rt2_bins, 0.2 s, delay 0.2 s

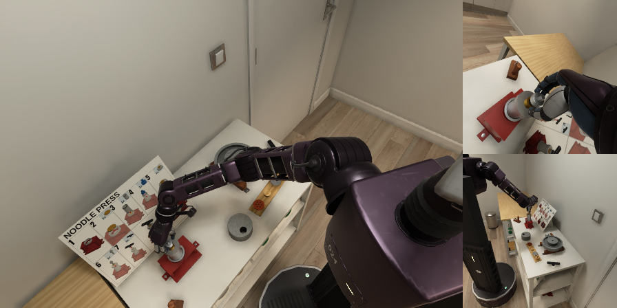R 491 -293 199, -1 -2 -100, 69 72 -2, 28, tips 13 19 104, 20 60 105, 5 60 105, -8 33 55, -18 33 49. Base. Camera 315 74 1097, -11 -59 -80, -96 27 -7

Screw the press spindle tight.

0 128 128 128 128 128 131 200 128 128 128 128 126 128 128 126 128 128 128 128 128 128 128 128 128 128
